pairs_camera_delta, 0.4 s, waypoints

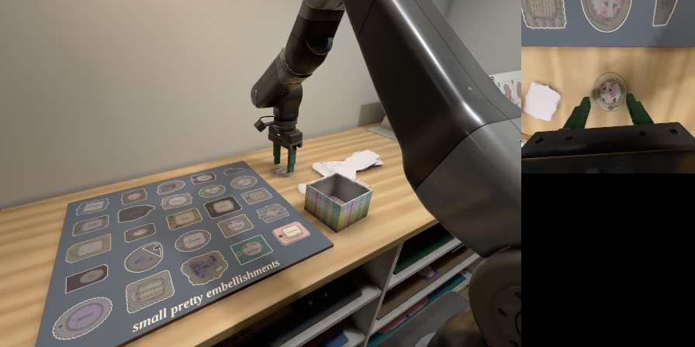R 74 -30 808, 1 87 49, -55 -40 73, 59. Base. Camera 403, -1 -87 -49

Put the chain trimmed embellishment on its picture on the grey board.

position x=-8 y=+15 z=+10 rotation rx=+0.0 ry=+3.6 rz=+2.0 | base forward=+0 left=+0 turn_left=+0.0
